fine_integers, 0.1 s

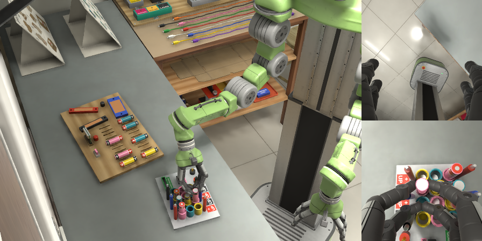R 575 -153 92, 29 44 -85, 84 -54 0, 15, tips 18 -14 147, 18 17 147, -18 7 144, -18 -6 144. L 491 274 160, 0 0 -100, 31 -95 0, 126, tips 18 74 147, 18 -74 147, -18 -74 147, -18 74 147. Base. Camera 1392 463 1415, -55 -46 -70, -63 78 -1
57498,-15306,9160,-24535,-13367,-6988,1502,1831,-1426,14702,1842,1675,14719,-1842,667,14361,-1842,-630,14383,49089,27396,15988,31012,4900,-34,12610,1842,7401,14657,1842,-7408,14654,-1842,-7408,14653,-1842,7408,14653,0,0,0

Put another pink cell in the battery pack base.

57500,-15293,9106,-24532,-13399,-7006,44,1831,-570,14374,1942,522,14271,-1842,362,14219,-1842,-321,14238,49089,27415,15985,31020,4903,-28,12610,1842,7401,14657,1842,-7409,14653,-1842,-7409,14653,-1842,7409,14653,-6,15,-1
